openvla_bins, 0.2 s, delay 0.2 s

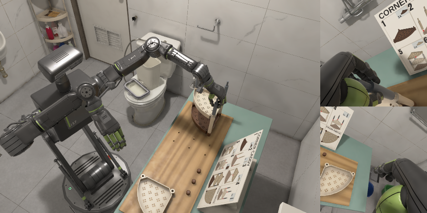R -187 120 1077, -1 66 75, 72 52 -46, 96, tips 15 -12 123, 21 106 124, 4 106 125, -13 107 122, -28 104 102. L 295 -7 1419, 1 67 74, -96 -20 20, 13, tips 15 -33 124, 21 -61 126, 4 -62 125, -13 -55 122, -28 -57 109. Base. Camera 1338, 0 -66 -75

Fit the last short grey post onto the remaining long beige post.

128 128 128 128 128 128 255 128 128 128 128 128 128 128 128 128 128 128 128 128 128 128 128 132 133 128 128 128 0 128 128 128 128 128 128 128 128 128 128 128 128 128 128 128 128 128 128
